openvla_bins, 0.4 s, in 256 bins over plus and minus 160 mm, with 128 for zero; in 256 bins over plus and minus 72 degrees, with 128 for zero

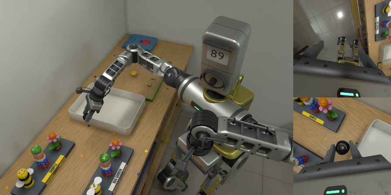R -299 91 1227, -47 74 47, -34 -65 68, 43. L 138 219 743, -1 73 69, -61 -55 58, 110. Base. Camera 1069, 1 -73 -69

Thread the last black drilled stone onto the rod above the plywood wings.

134 172 65 128 134 133 81 128 128 128 128 128 128 255 128 128 128
